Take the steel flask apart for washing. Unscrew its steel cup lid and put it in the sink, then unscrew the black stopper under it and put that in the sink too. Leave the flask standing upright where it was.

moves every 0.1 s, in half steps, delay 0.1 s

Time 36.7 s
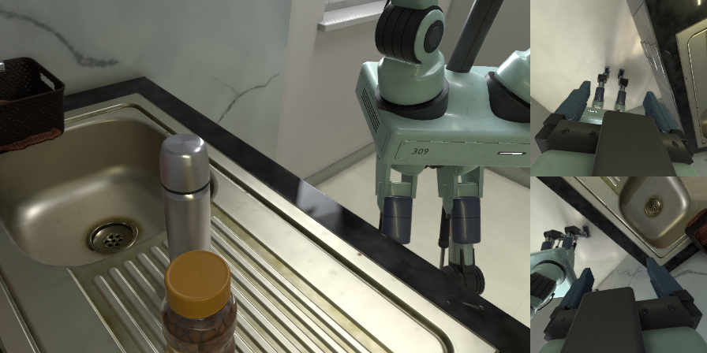C536 R491523421500600500400500495094e558479451 L625547352500600500400500495094e665489415

hold
R499504490500506500500 L490502501498504503500
R497510473499514502500 L474504505498510508500
R495522437498530503500 L443508511494520518500
R492536398497548505500 L408512518490534529500
R489550364496564507500 L376514525484546539500
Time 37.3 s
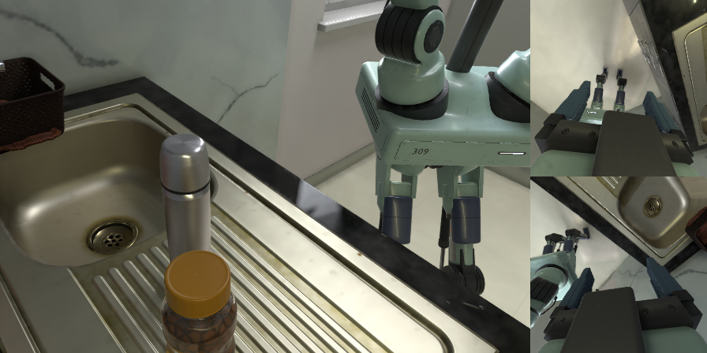C536 R491524418500600500400500500094e557479450 L622547353497600499400497499094e665489416

R486558341493576508500 L353516530479554548500
R486562330492582507500 L342518533473556549500
R486562322489584507500 L336518534468558551500
R487562321489586507500 L336516534464556551500
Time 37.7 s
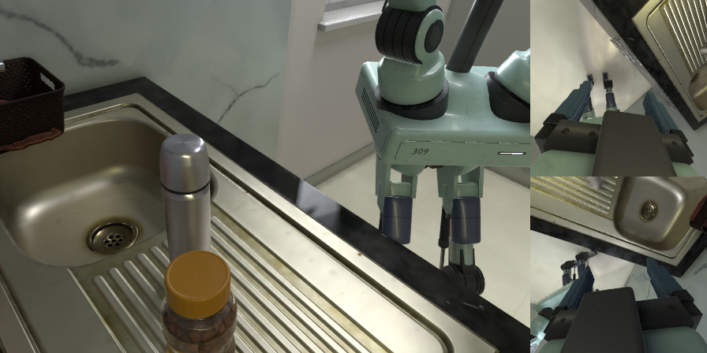C536 R489532397496600499406496535094e551482443 L603550357475597493406477525094e666488417

R485564320487586506500 L335516536460556549500
R486562322487584506500 L336514534456554548500
R487562328485582505500 L335514536452552546500
R489554352487572506500 L336512534448548546500
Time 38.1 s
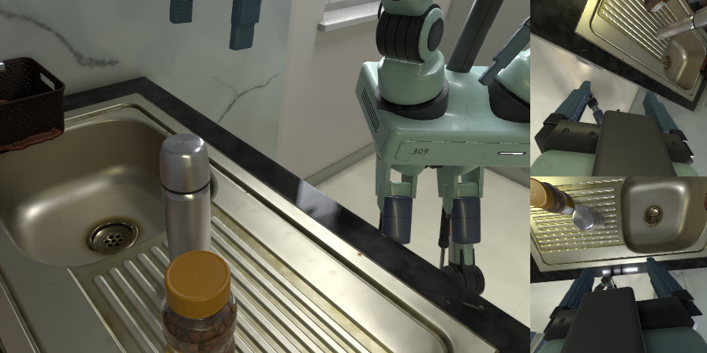C536 R487541370491600496430496571094e540490429 L578552362449585487425464556094e665489416

R491542384488556505500 L336512534445546547500
R494528423494538503500 L341516535443542546500
L348522534442538545500
R497506482497510501500 L368546527442532540500
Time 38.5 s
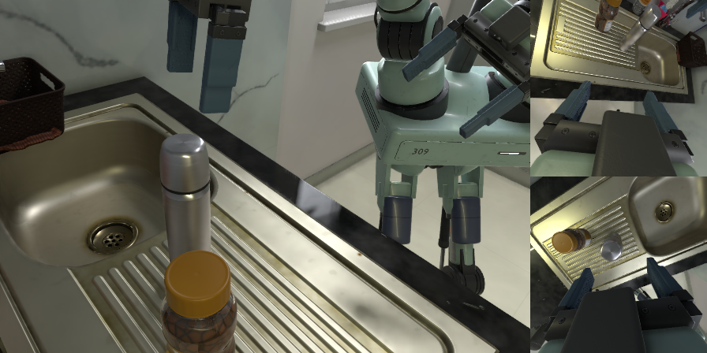C536 R485548351487599494457499590094e535501415 L554554367427566482450468581094e660493410

R499502495 L394576519444528537500
L422608510450522534500
L447632504455518529500
L465626500463514524500
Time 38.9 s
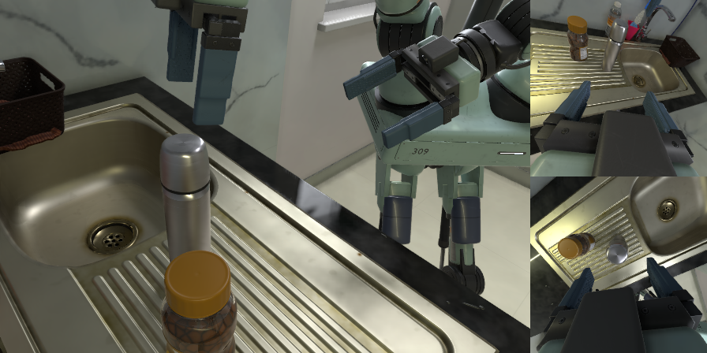C536 R485549348487599494461500592094e535503413 L536563370413545478469485594094e651502401

L478606499471510518500
L487570499481506512500
L494540499
hold
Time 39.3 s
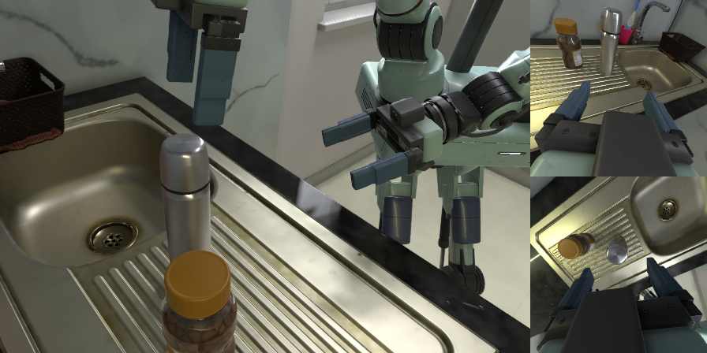C536 R485549348487599494461500592094e535503413 L531580370408531478476499597094e645517392

hold
hold
hold
R500502500
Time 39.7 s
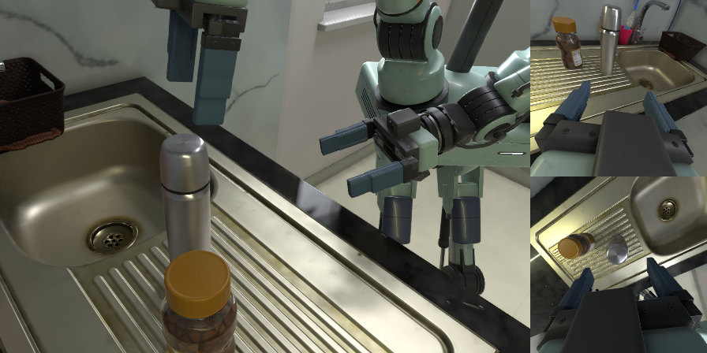C536 R485549348487599494461500592094e535503413 L531582370407530477476500597094e644519391

R498512496
R494528494
R489558491
R484584491
R484598491
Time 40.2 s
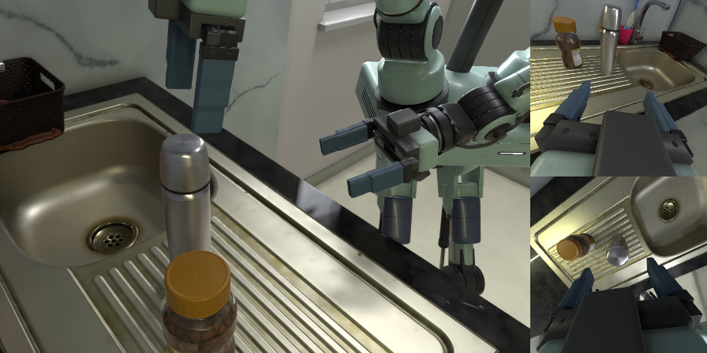C536 R484552348486599494461500592094e534503412 L531582370407530477476500597094e644519391

R486594492
R490574494
R493550496
R497528498
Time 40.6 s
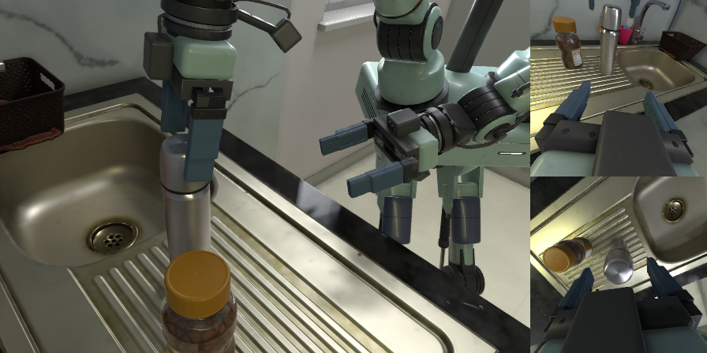C536 R482566346487599494461500592094e533506412 L531582370407530477476500597094e644519391

R498514499502500501500
hold
hold
hold
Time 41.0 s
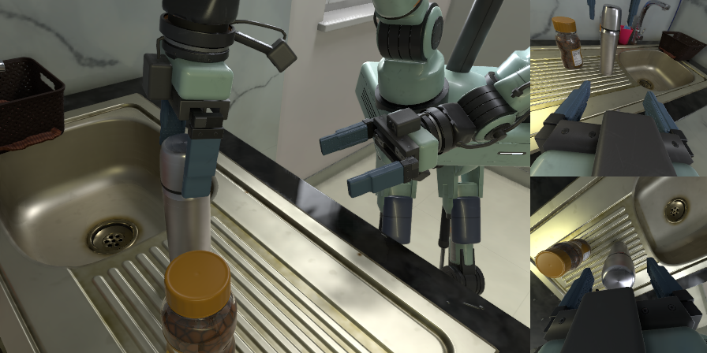C536 R482569346486599494461500592094e532506411 L531582370407530477476500597094e644519391

R500498500500500500460
R500498500500500500460
R500500500500500500460
R500500500500500500460
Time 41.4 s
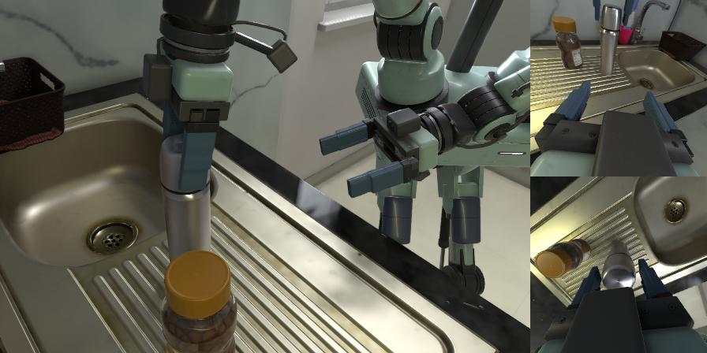C536 R482569346486599495461499592054e532507411 L531582370407530477476500597094e644519391

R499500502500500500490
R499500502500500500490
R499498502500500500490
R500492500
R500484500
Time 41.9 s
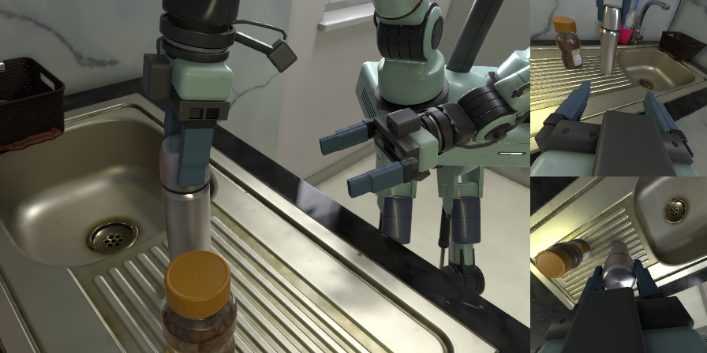C536 R482569346486599495461500592052e532506411 L531582370407530477476500597094e644519391

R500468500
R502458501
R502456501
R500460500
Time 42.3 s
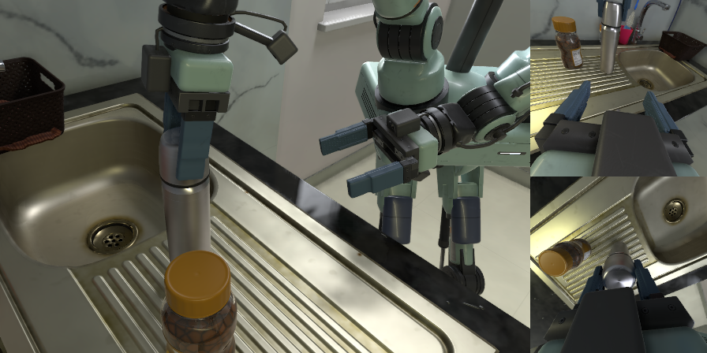C536 R481566346486599495461499592053e532506411 L531582370407530477476500597094e644519391

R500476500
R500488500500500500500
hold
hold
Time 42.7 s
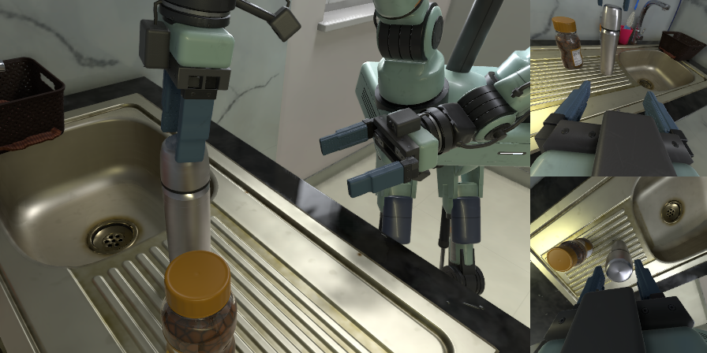C536 R482561346486599495461500592054e533506411 L531582370407530477476500597094e644519391

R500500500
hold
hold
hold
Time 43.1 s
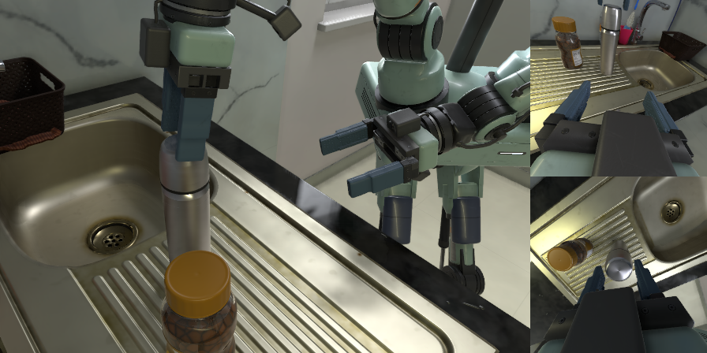C536 R482561346486599494461500592053e533506411 L531582370407530477476500597094e644519391

R500502500500500500490
R500504500500500500540
R500510500501500498540
R500508500500500500540
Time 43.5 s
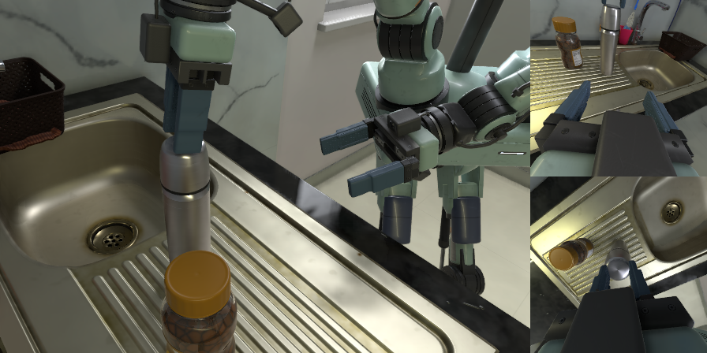C536 R482560346486599494461500592049e533506411 L531582370407530477476500597094e644519391

R499506502502500501518
R499506502
hold
R498508499
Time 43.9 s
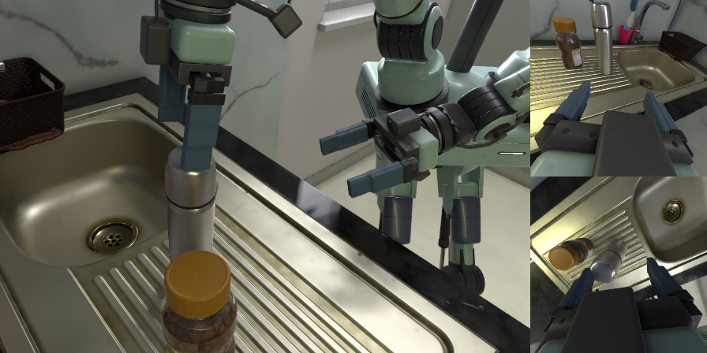C536 R482561346486599494461500592094e533506411 L531582370407530477476500597094e644519391

R498518499
R497530501
R496546502503500499500
R495558504
R494564506
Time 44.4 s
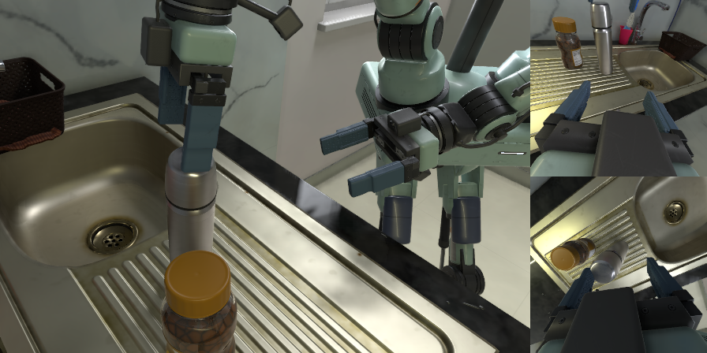C536 R482561345486599491460502592094e533505412 L531582370407530477476500597094e644519391

R492566509
hold
R487562514
hold
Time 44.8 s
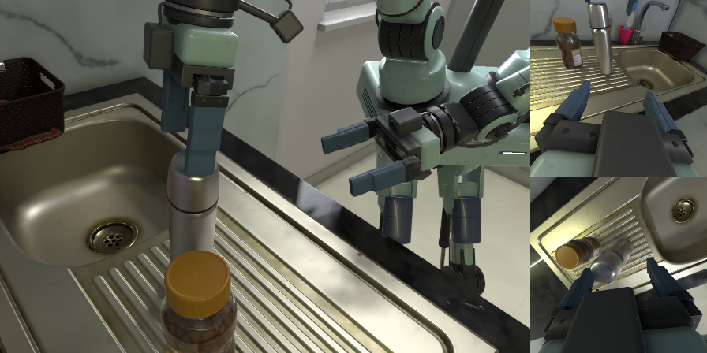C536 R483562344488598486460508591094e533504413 L532582370407529477476500597094e644519391

hold
hold
R486558524
R484556532
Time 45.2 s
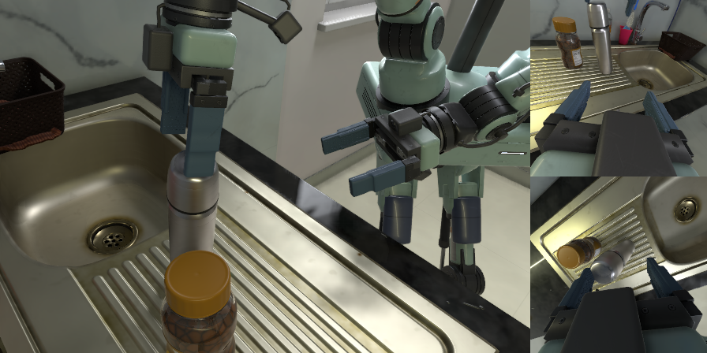C536 R483562344489598485460510591094e532504413 L532582370407529477476500597094e644519391

R481554540
R479554543
R478552545
R478552545
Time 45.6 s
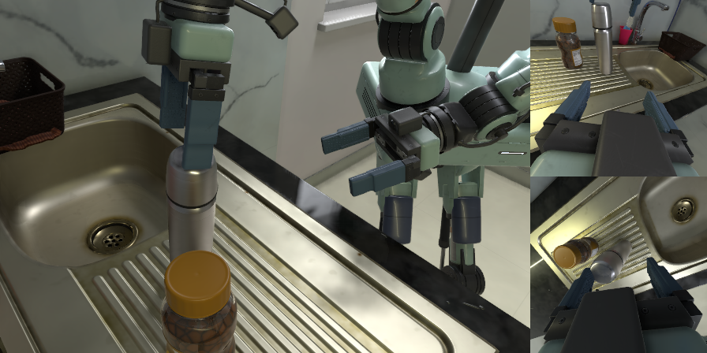C536 R482562347488598485461509591094e533503415 L532582370407529477476500597094e644519391

R479552543
R482552538
R486552529
hold
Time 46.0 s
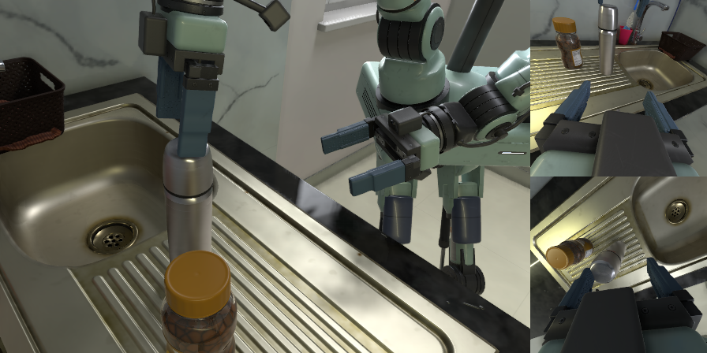C536 R480562352488598486460508591094e533501418 L532582370407529477476500597094e644519391

hold
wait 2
R494550510
R494544510
R494534510
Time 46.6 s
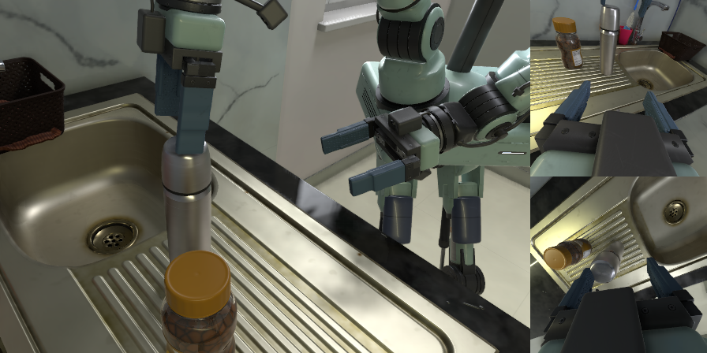C536 R479561353488598486461508592094e533500418 L532582370407529477476500597094e644519391

R495524509
R496510507
R498498503
R500484496
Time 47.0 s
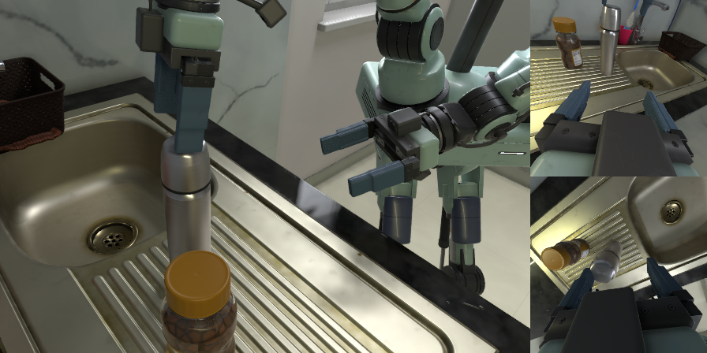C536 R479561353488599489461505592094e533501418 L531582370407530477476500597094e644519391

R505474487
R512472472
R515476462
R515488462
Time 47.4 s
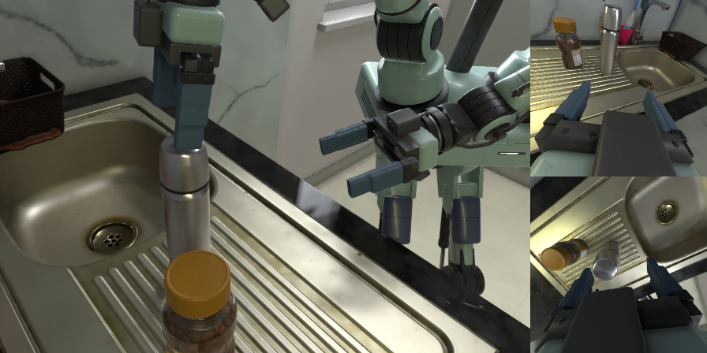C536 R479558352487599494461501592094e533503415 L531582370407530477476500597094e644519391

R512494468
hold
hold
hold
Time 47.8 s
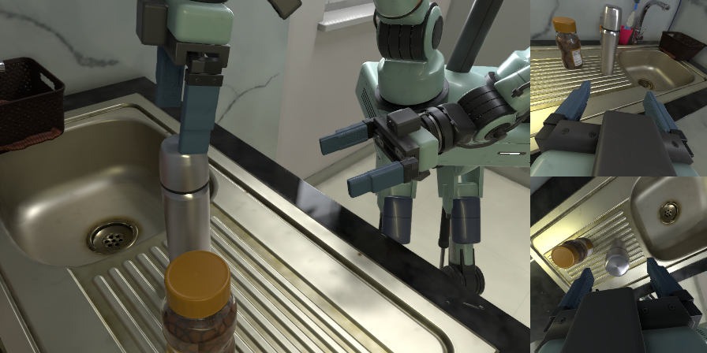C536 R481557347486599495461500592094e533506411 L531582370407530477476500597094e644519391

hold
hold
R501516498
R499534497
R499558497
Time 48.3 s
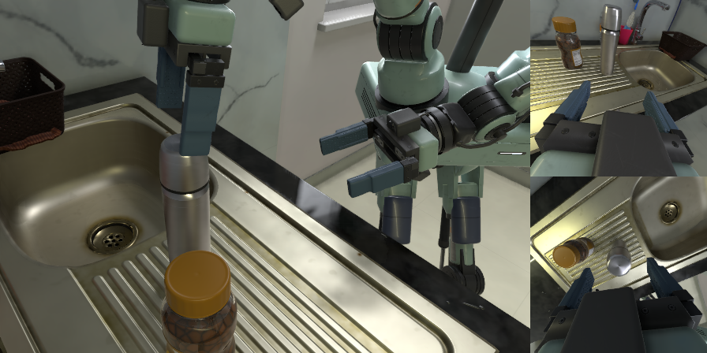C536 R482557346486599494461500592094e533506410 L531582370407530477476500597094e644519391

R497572498e489504507
R498568499
R500552500
R500530500
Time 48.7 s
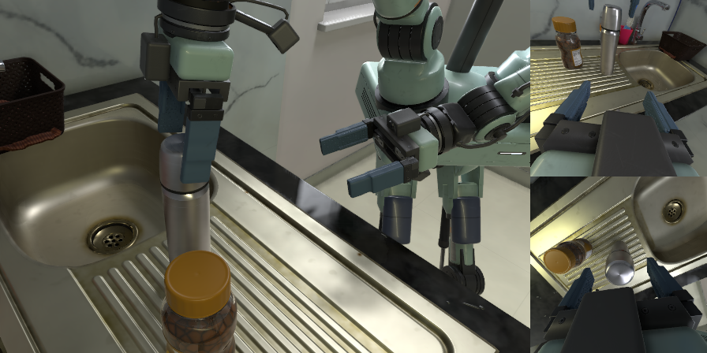C536 R481566346486599495461499592094e532507411 L531582370407530477476500597094e644519391

hold
R500506500
hold
hold
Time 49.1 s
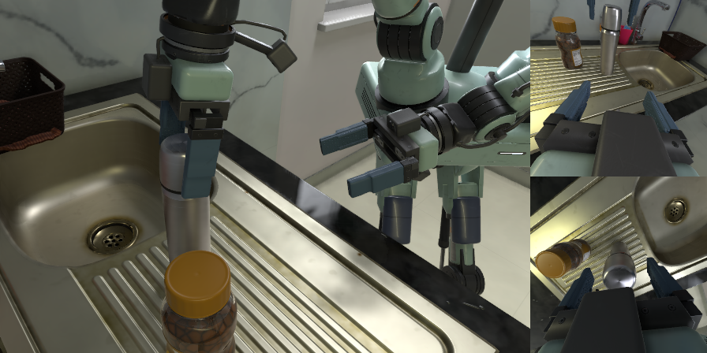C536 R481569346486599495461500592094e532507411 L531582370407530477476500597094e644519391

hold
R500500500500500500460
R500500500500500500460
R500500500500500500460
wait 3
R500500500500500500460
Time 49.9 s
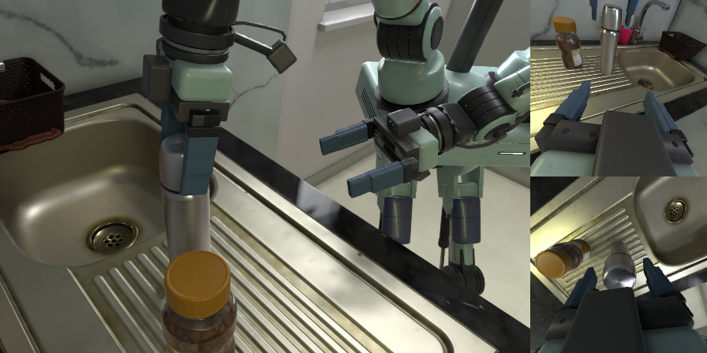C536 R481570346486599495461500592067e532507411 L531582370407530477476500597094e644519391

R500500500498500499490
R500500500498500499490
R500500500500500500490
R501500498500500500500
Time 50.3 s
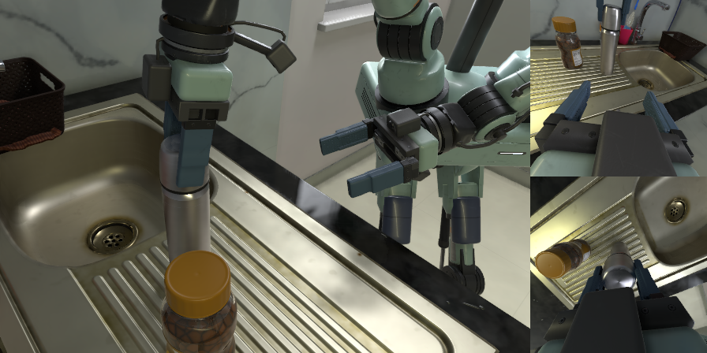C536 R481570346486599494461500592052e532507411 L531582370407530477476500597094e644519391

R501494498
R500484500
R500470500
R500456500
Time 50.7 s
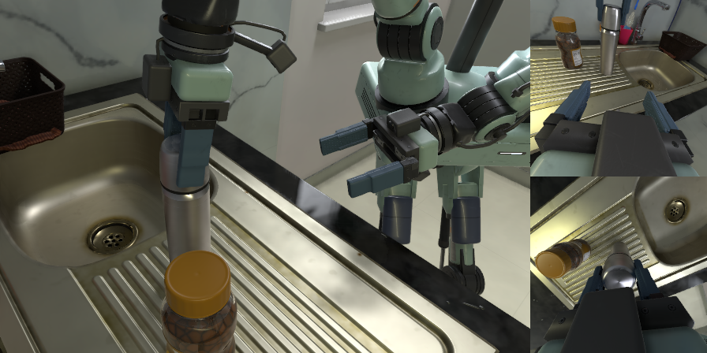C536 R481569346486599494461500592052e532507411 L531582370407530477476500597094e644519391

R500456500
R500460500
R500472500
hold
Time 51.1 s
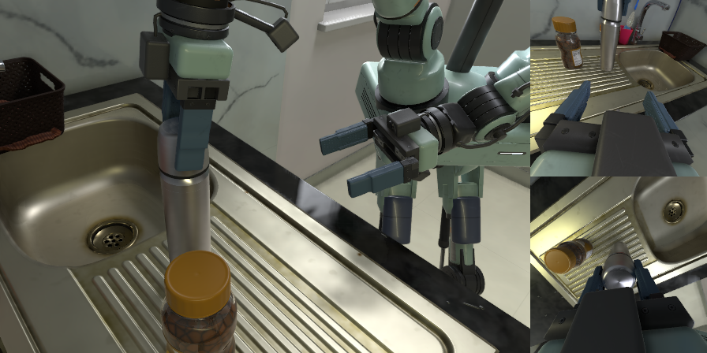C536 R481563346486599494461500592052e532507411 L531582370407530477476500597094e644519391

hold
hold
hold
R511500509500504500500
R526500520500510500500
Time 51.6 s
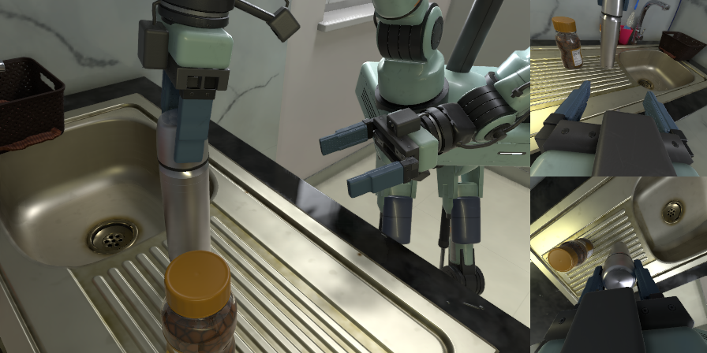C536 R481562346486599494461500592052e532507411 L531582370407530477476500597094e644519391

R550500538500518500500
R574500555500526500500
R595502572500532500500 L497500501
R609504580500536500500 L488504497
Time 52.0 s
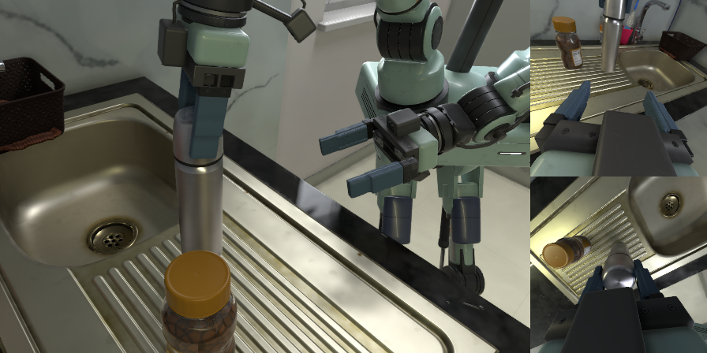C536 R487562350486599495467500594052e536500416 L531582370407530477476500597094e644519391

R614504578501534498500 L465510493
R616502570501530498500 L441520486
R614502555 L419526480
R606500541 L411528478
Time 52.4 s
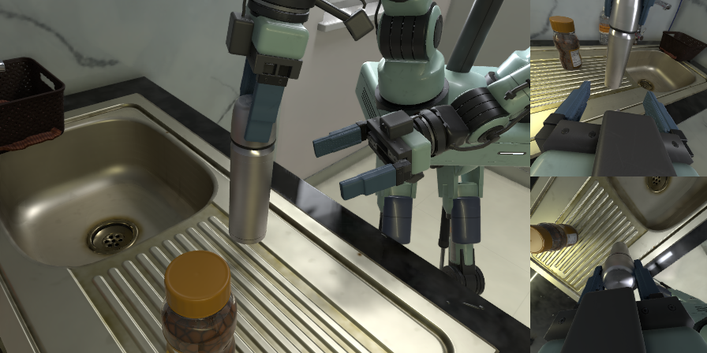C536 R503563361485599497484500599052e544489428 L527583369407530478476500597094e641521391

R587500530 L424524483
R563498518500502500500 L446516489
R540498512 L469510494
R520498505
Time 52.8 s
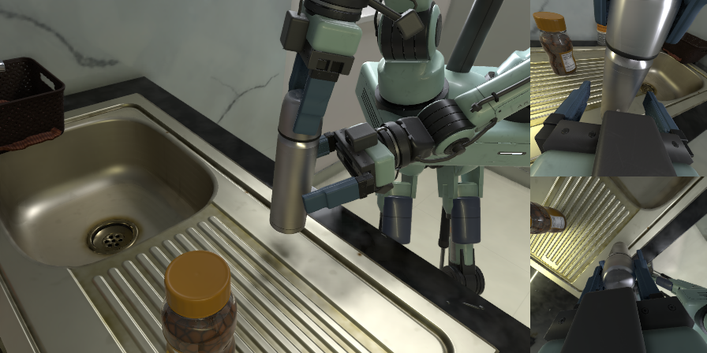C536 R517563367485599498489500599052e549484436 L515587366407530478476500597094e632529391

hold
hold
hold
L500500500500500500460
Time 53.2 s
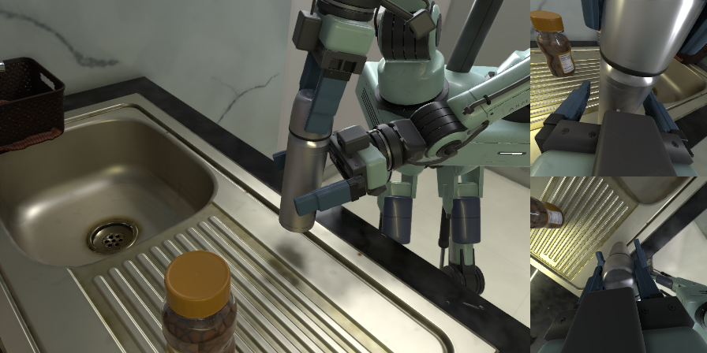C536 R519563367485599498489500599052e549484437 L514588366407530477476500597094e630530391

L500500500500500500460
L500500500500500500460
L502500501500500500460
L502500501500500500490
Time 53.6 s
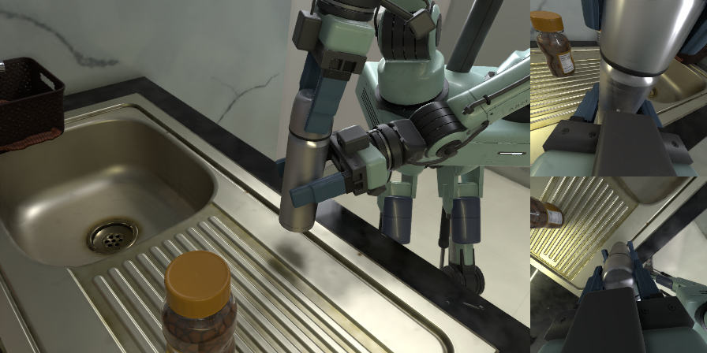C536 R519563367485599498489500599052e549484437 L513588366407530477476500597059e630530391

L502500501500500500490
L500500500500500500490
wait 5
R500500500500500500518
hold
hold
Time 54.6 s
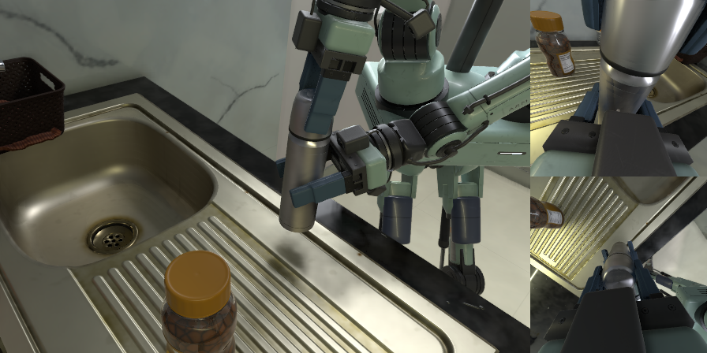C536 R519563367485599498489500599055e549484437 L513588366407530477476500597059e630530391

hold
R502500501499500497500
R502502501500500493500
R503502502499508486500
R506504501499524478500
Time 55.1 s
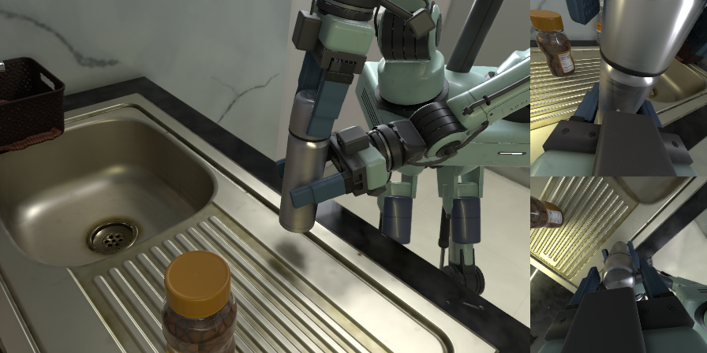C536 R520563367486599498489500599070e549484437 L514588366407530478476500597059e630530391

R506504501497552477500
R506502501497586482500
R504500500496616486500
R502500501498638492500
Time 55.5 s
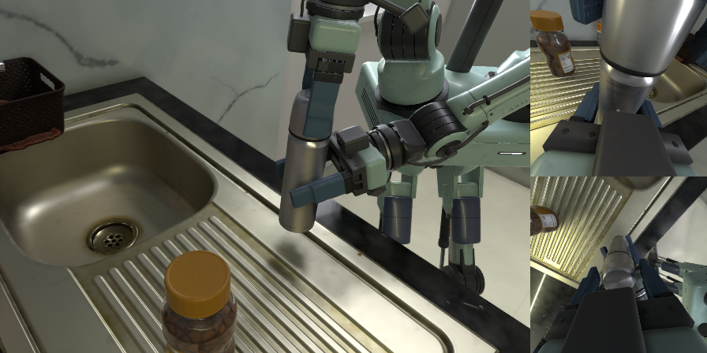C536 R520563367496600499509502600070e548484436 L513588366407530477476500597059e630530391

R500500500498650496500
R500500500497658498500
R500500500497658498500
R502500501497654498500
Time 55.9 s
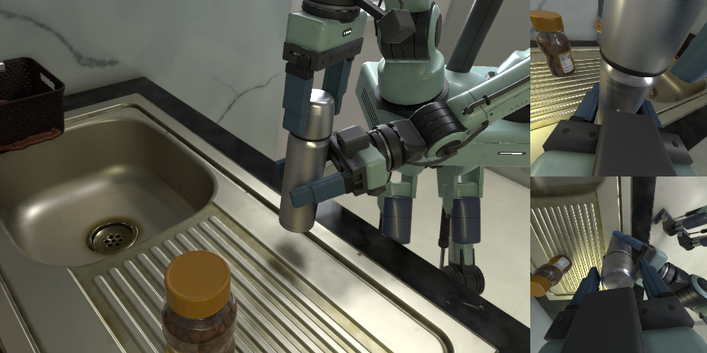C536 R520563367499600499573501568070e548485435 L513588366407530477476500597059e630530391

R502500501498634499500
R501500498498606499500
R500500500498572499500
hold
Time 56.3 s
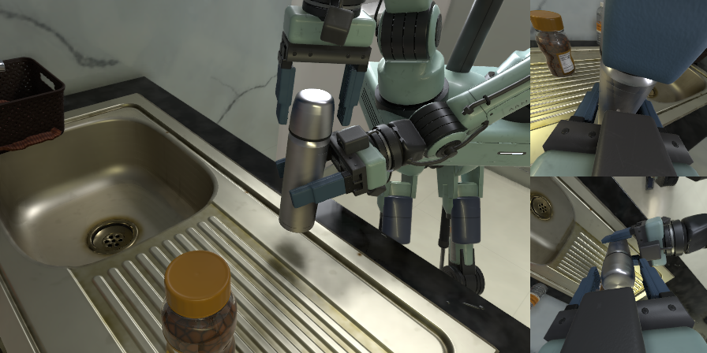C536 R521563368499600499600501502070e548485435 L513588366407530477476500597059e630530391

R500500500500520500500
hold
hold
hold
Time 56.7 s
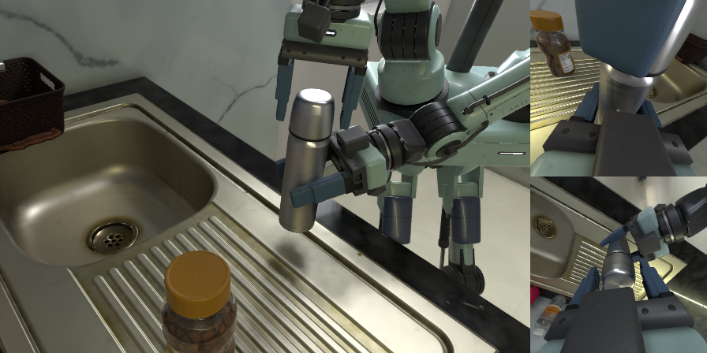C536 R520563367499600499599501484070e548485435 L513588366407530477476500597059e630530391

hold
R500500500500500500460
R500500500500500500460
R500500500500500500460
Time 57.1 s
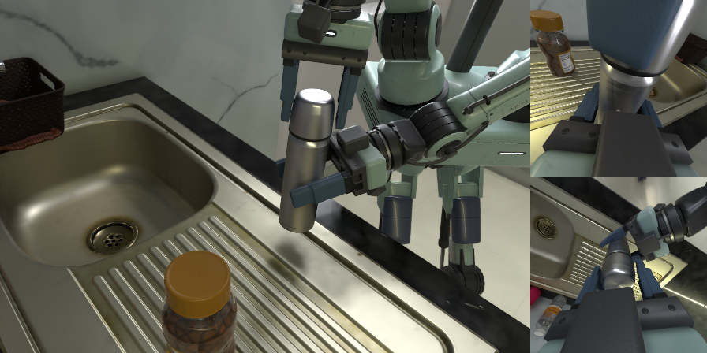C536 R520563367498600499599501484053e548485435 L514588366407530477476500597059e630530391

R502500501500500500490
R502500501500476500490
R502500501500434500490
R500498500502390501500
R501498503504358500500
